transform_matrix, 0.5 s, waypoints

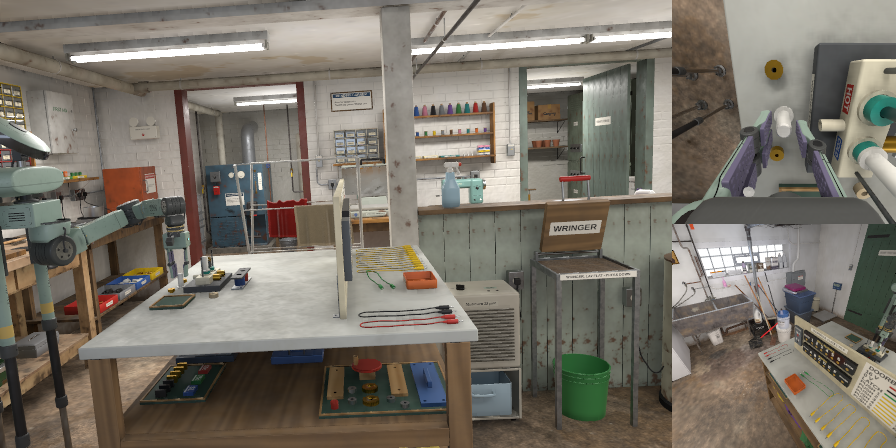R 651 29 918, 0 0 -100, 100 -9 0, 31. Base. Camera 1144 -1887 1316, 5 99 -13, 100 -6 -6
matrix: 0.085 0.996 -0.001 0.651 0.996 -0.085 0.001 0.029 0.001 -0.001 -1.000 0.918; gripper: 0.031
base: 0.000 0.000 0.000

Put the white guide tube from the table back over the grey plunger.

matrix: 0.081 0.997 0.000 0.651 0.997 -0.081 -0.003 0.029 -0.003 0.000 -1.000 0.901
